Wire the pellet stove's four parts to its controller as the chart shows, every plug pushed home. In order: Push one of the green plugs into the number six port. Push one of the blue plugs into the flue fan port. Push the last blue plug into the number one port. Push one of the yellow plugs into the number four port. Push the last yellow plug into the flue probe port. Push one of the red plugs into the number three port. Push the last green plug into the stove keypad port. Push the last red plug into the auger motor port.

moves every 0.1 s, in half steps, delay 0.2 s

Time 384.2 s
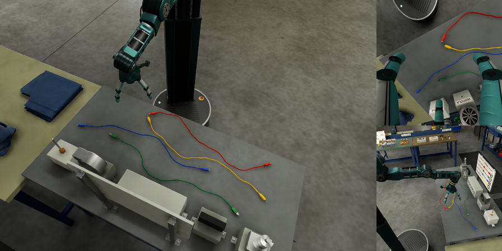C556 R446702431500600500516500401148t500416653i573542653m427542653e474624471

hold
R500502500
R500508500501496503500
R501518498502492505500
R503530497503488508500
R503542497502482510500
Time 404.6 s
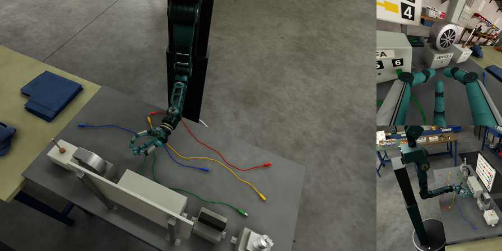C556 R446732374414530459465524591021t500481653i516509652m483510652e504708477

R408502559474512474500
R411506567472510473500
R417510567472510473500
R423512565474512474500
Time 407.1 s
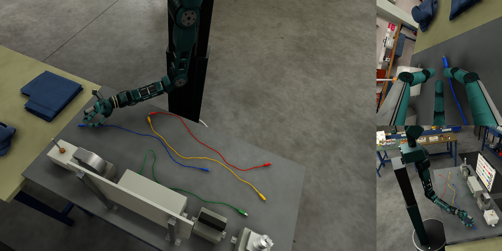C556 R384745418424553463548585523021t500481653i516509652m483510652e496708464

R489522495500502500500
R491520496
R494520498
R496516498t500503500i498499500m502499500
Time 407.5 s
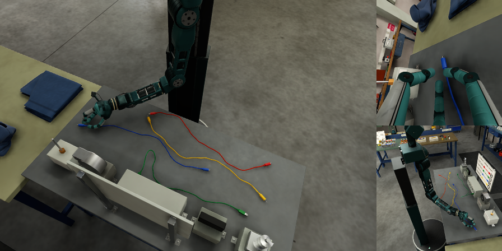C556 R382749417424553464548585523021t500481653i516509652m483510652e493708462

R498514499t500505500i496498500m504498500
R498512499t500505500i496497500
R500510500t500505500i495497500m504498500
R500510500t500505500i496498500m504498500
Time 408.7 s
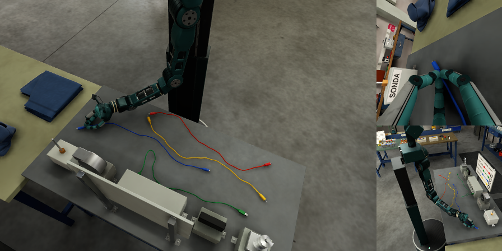C556 R382752417423552463547585522000t500494655i508505654m492505654e490707461

R500504500t500527481i468482473m531482475
R500494500t500532476i462478463m537478465
R501480498
R501468498
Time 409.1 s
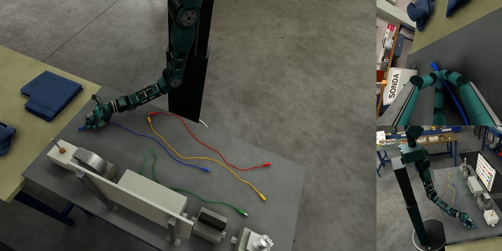C556 R382752417423553464548585523000t500495653i506504653m494504652e490708462

R502474501
hold
hold
hold
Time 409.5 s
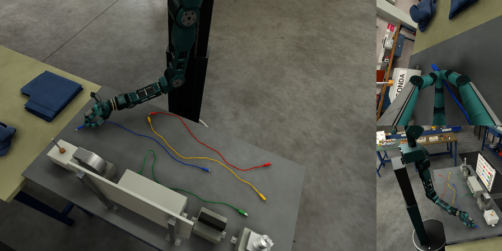C556 R382748417424553464548585523000t500495653i506504653m494503652e492708462

hold
hold
R511494489499496502500
R522488479498490504500
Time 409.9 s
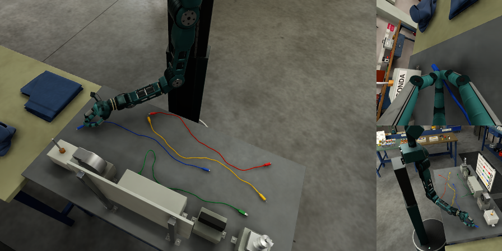C556 R382748417424553464548585523000t500495653i506504653m494503652e492708462

R536490467498486504500
R543496460497482503500
R556500450497476503500
R566502441496472505500
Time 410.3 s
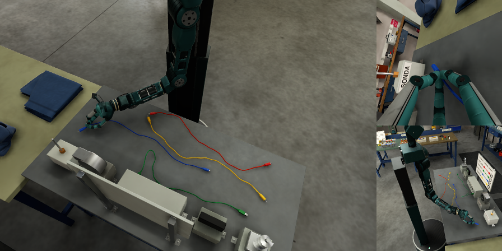C556 R388746411426551456544586526000t500495653i506504653m494503652e496708463

R576502434496468505500
R579498431496464505500
R579498431496462505500
R576498434497464503500
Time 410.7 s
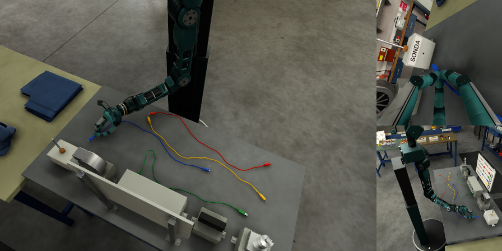C556 R403746397435548440535588532000t500495653i506504653m494503652e501708465

R566498446497468501500
R554496454497472501500
R541496461497478501500
R533496464497482501500
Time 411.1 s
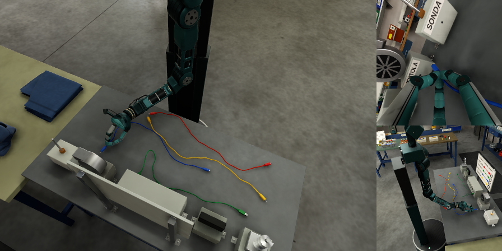C556 R417745385450545426525589537000t500495653i506504653m494503652e502708466

R524496469497486501500
R517498475499488502500
R508498486
R504500495500496500500
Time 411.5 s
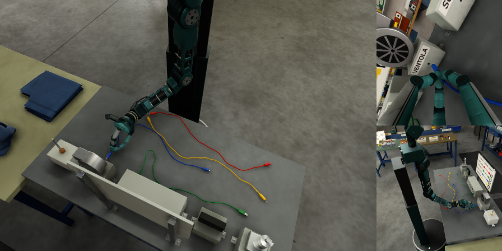C556 R423745379457544421520590539000t500495653i506504653m494503652e501708465

hold
hold
hold
R497498497500502500500
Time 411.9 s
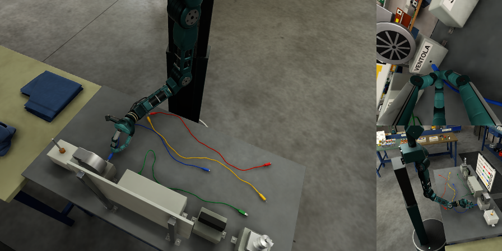C556 R424745378459544420520590539000t500495653i506504653m494503652e501708465

R497498492
R496498490500502500500
R496498490500502500500
R495498491
R496500494
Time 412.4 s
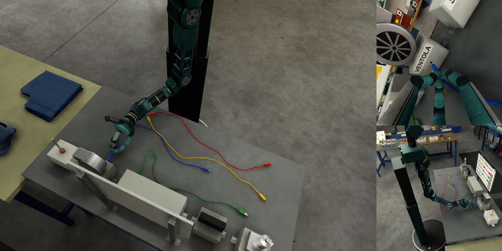C556 R423744377458544421520590539000t500495653i506504653m494503652e500708464

R496500494
R499500493
R499500491
R498500488
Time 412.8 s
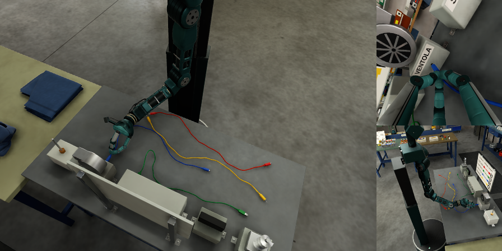C556 R422744375457544421520590539000t500495653i506504653m494503652e499708463

R495500485
R494500484
R492498483
R491498481
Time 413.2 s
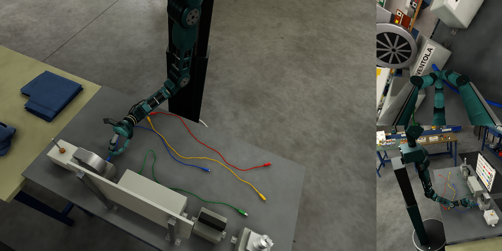C556 R422744373457544421520590539000t500495653i506504653m494503652e498708462

R490498478
R490498478
Rt500530479i465480468m533481470
Rt500526482i468482473m530483475
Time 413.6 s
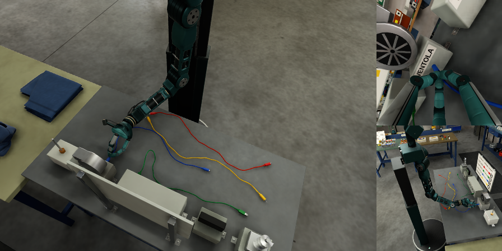C556 R421744372457544421521590539000t500495653i506504653m494503652e496708461

Rt500523486i473484479m525485481
Rt500519489i477487484m521488486
Rt500516491i480488487m518490489
R495500491t500510493i487492491m512493492
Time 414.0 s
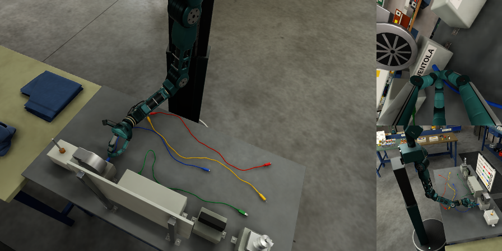C556 R421744372457545421521590539000t500495654i506504653m494504652e496708461

R498500499t500497497i499500496m500500497
R500500500t500488499i508505499m491505500
R501498503t500488500i509505500m490506501
R503490508i509505501m490506502
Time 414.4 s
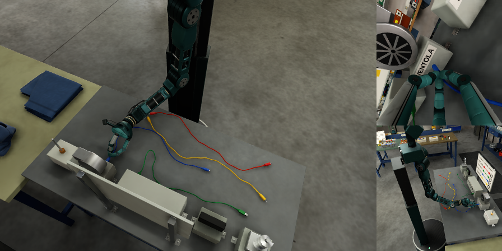C556 R421744372457544421520590539002t500491652i509505652m492505651e497708462

R507482514t500498500i504502500m496502501
R512470514t500497500i504502500m497502500
R517460511500498500500i502501500
R532456501499492502500
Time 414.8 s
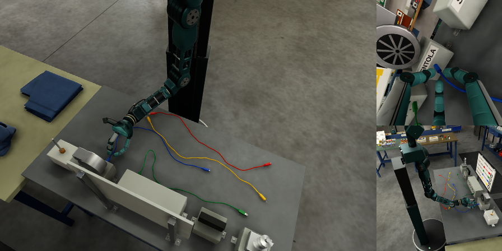C556 R423741374458544421520590539020t500482653i516509652m483510653e500708464

R550458491498488504500
R575470482498480504500
R594484477498474504500
R603498476499470502500
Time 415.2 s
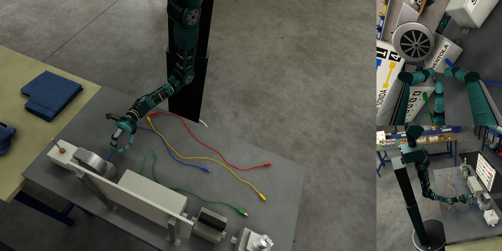C556 R432733373463543417516590540024t500480653i518510653m482510652e505708469

R605506477500470500500
R606510480501468498500
R606506480503468499500
R605504482503466499500
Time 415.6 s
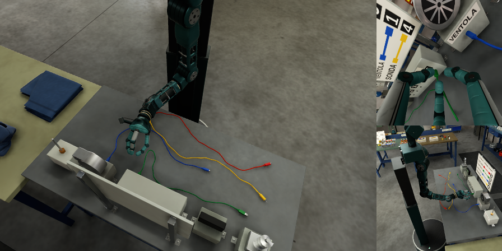C556 R454733368481543412506590542024t500480653i518510653m482510652e509708474

R607506484502466501500
R605514488504466500500
R606520491506468501500
R605524492507468499500
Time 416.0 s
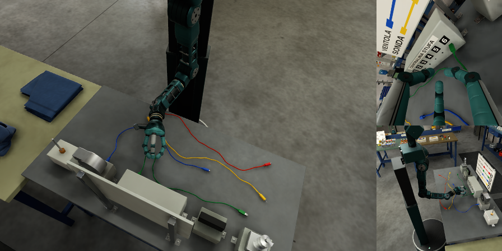C556 R477735365501545411496589545024t500480653i518510653m482510652e510707478

R604528494507466499500
R604526496507466499500
R604524496504466500500
R597522496504468500500
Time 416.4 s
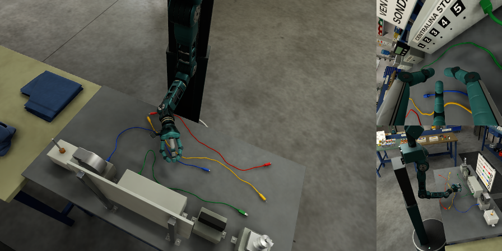C556 R499740364521549416486587547024t500480653i518510653m482510652e507707479

R587518495504470500500
R572514498505476498500
R559512499504480500500
R533506499
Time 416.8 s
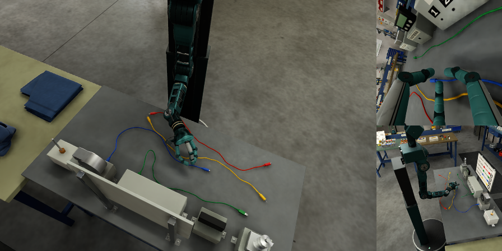C556 R517744363538552423476585546024t500480653i518510653m482510652e504708477

hold
hold
R499500502
R500502500
R502510494501498498500
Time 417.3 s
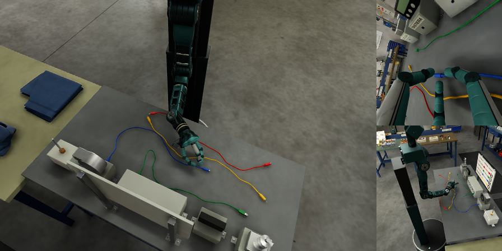C556 R522745363541553426474585546024t500480653i518510653m482510652e503708476

R507518490
R505522489500498500500
R504522491
R502520494
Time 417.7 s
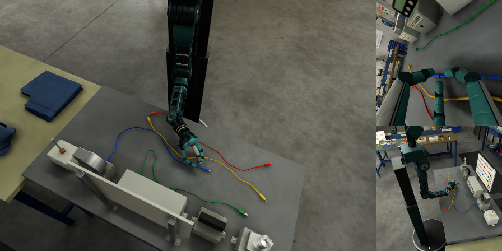C556 R523748362542553426474585546024t500480653i518510653m482510652e503708473

R503516497t500503500i497499500m502499500
R503512497t500506500i496497500m504498500
R501510498
R500510500t500506500i495497500m504498500
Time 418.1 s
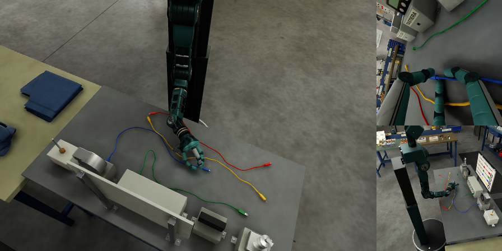C556 R523751361543553426474585545020t500482653i516509653m483510652e502708471

R500512500502500501500t500506500i496498500m504498500
R500512500t500506499i496498500
R498512499t500506500i496498501m503498501
R498512499t500505500i496498501m503498501
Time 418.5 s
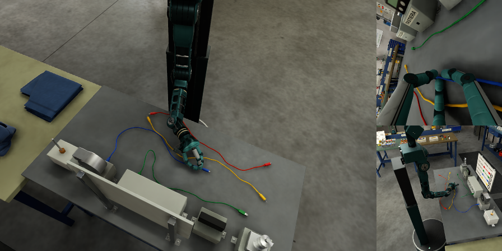C556 R524752361543552426474585545007t500490653i510506652m489506652e502708470

R500512500t500505500i496498500m503498501
R500512500t500506499i495497499m504498500
Rt500507499i494497499m505497500
Rt500506499m506497499
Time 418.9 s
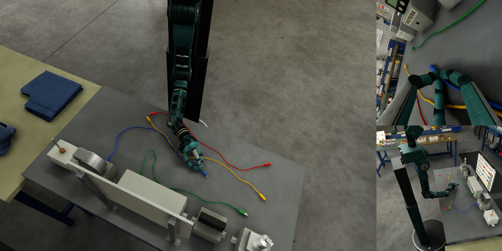C556 R523752361543552426474585545001t500494654i508505653m491505653e502708470

Rt500504498i496498498m503498498
R501506498t500513493i486492491m513492492
R501496498t500523486i474485480m526485481
R500482500t500532478i463479467m536479468
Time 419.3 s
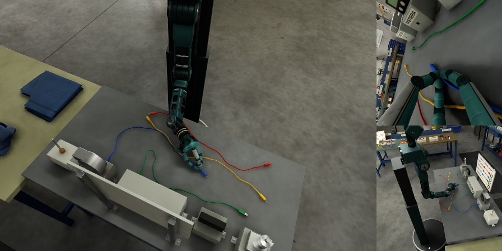C556 R523752361543552426474585545000t500495654i508504654m492505654e502708470

R500468500t500533475i462478463m538478464
R499476502
R500488500
R500498500
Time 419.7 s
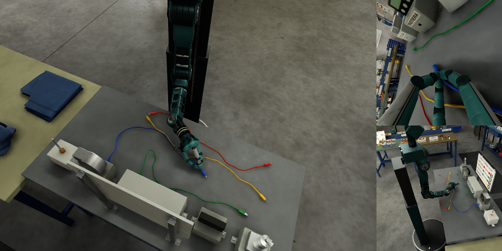C556 R523748361542553427473585546000t500496654i507504653m494504653e503708472

hold
hold
hold
hold
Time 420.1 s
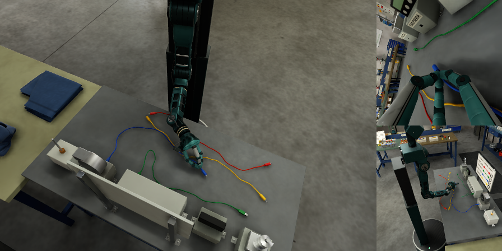C556 R523748361542553427473585546000t500496654i507504653m494504653e503708472

R496488494504504502500
R493476486506508502500
R491472481509514504500
R488478477511518505500
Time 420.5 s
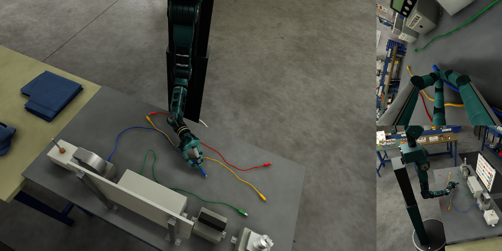C556 R523745360540555427474584548000t500496654i507504653m494504653e503708473

R485478474510524507500
R483478469508530506500
R486476466505536504500
R489476465501540503500
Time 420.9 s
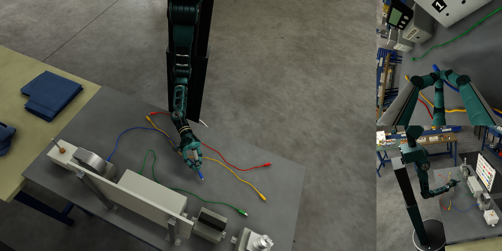C556 R519741354526562426479579558000t500496654i507504653m494504653e502708473

R494484469502540501500
R496494474502540501500
R494500478499540502500
R492502477497540503500
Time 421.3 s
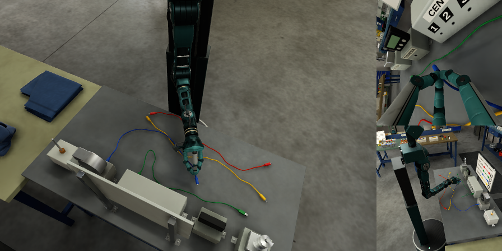C556 R517738348505563423495577563000t500496654i507504653m494504653e501708468

R488506477492540503500
R484508476487538505500
R483512478482536506500
R484516480481532505500
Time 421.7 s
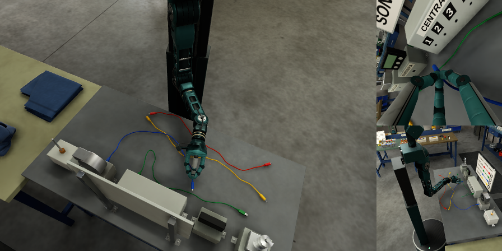C556 R514739343482559421510581558000t500496654i507504653m494504653e504708460

R487518486483528504500
R487516490485524505500
R488514493488520503500
R489510495490516502500
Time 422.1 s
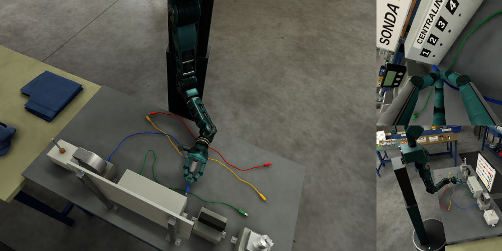C556 R511742340464548420518588544000t500496654i507504653m494504653e509707450

R493506495492512503500
R495504496495510502500
R496502498497506501500
hold
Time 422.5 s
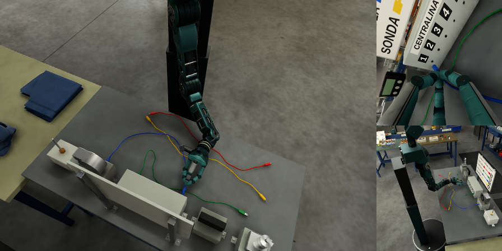C556 R509743339456542421520591537000t500496654i507504653m494504653e513705444

hold
R498500499500500500500
hold
R497500497
R496500494500502500500
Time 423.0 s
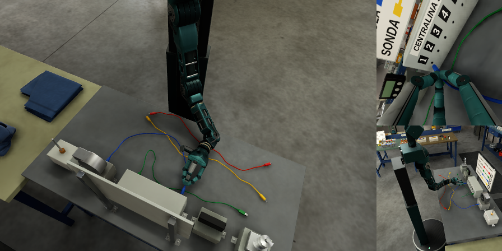C556 R509743339455542421521591536000t500496654i507504653m494504653e513705443

R495500491
R495500491497502501500
R497500492
R497500492500500500500
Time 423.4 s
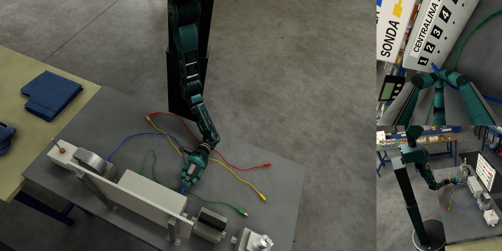C556 R508743337454541421521591535000t500496654i507504653m494504653e513704441

R497500492
R497502492
R498504490
R498504488
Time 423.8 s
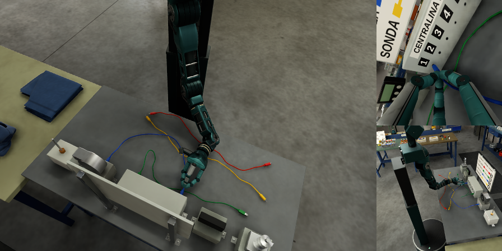C556 R507744336454541421521591536000t500496654i507504653m494504653e514704440

R495502485
R492500483
R491498481
R490498478
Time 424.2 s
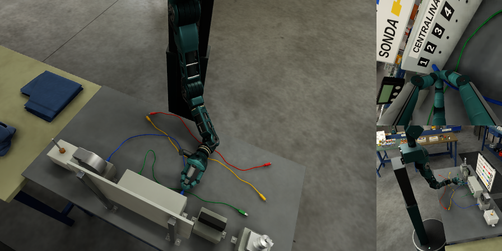C556 R507744334454541421521591536000t500496654i507504653m494504653e514703437

R489500476m536479465
R489500476
Rt500532476i463478465
Rt500529480i466481471m532481472
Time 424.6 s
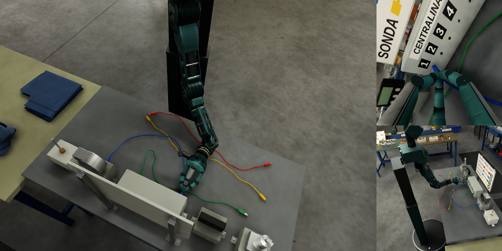C556 R506744333454541422521591536000t500496653i507504653m494504653e514702435

Rt500528480i467481471
Rt500525484i471483477m528484478
R494500484t500522486i473485480m525485481
R497500492t500512491i483490487m516491488
R499500502t500496497i500500496m500500496
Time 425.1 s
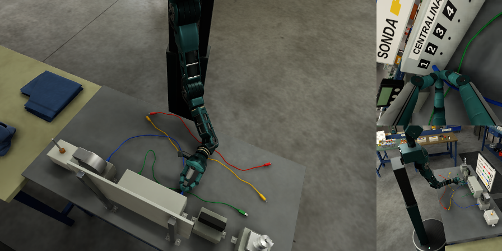C556 R506744333454542422521591536000t500496654i507504653m494504653e514702435

R500500504t500486499i509505499m491505499
R500498504t500488500i510506500m490506500
R504490510i510506501m490506502
R507480514i505503501
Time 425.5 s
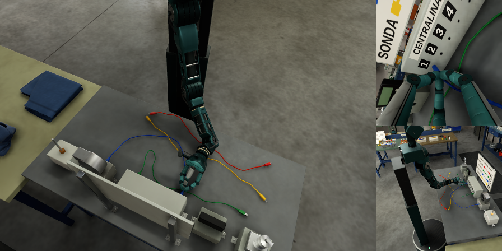C556 R506744333454541421521591535007t500488652i510506651m490506651e514702437

R512470514t500499500i501501501m499501501
R519462510500496500500
R537456505500490500500i499499500m502499500
R559456499502482501500
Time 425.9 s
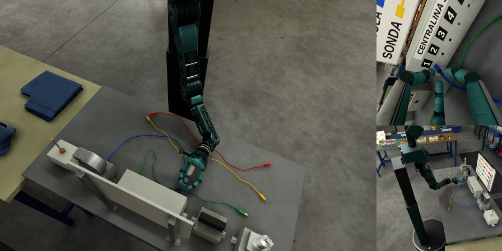C556 R508740335454541421521591535022t500482653i517510653m482510653e513704442

R584466497502474501500
R599478496504468500500
R608486496506464501500
R610486497506462501500
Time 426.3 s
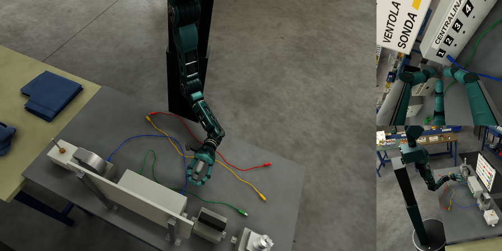C556 R522732335465542416515591539020t500482653i516509653m484509653e513705446

R610484497505462498500
R609480499505462498500
R608478500505462498500
R608480500507462499500
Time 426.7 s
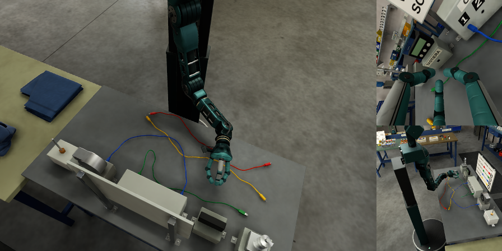C556 R545729335488546412504589546020t500482653i516509653m484509653e516705446

R610482501506462501500
R606482501506464501500
R601482504505466498500
R588482503505468498500
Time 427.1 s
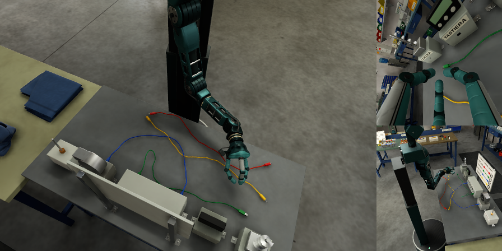C556 R568725335511550414492587549020t500482653i516509653m484509653e520704444

R572486504505472498500
R553488503503480499500
R529494504
R509496499500496500500
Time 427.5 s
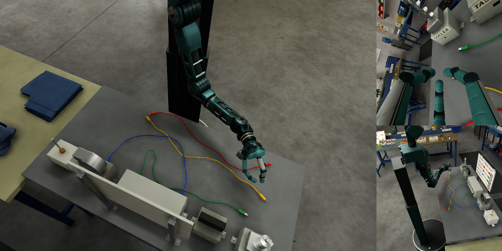C556 R586722336528553420482585550020t500482653i516509653m484509653e523702440

hold
hold
R499502502
R499512502e500510500
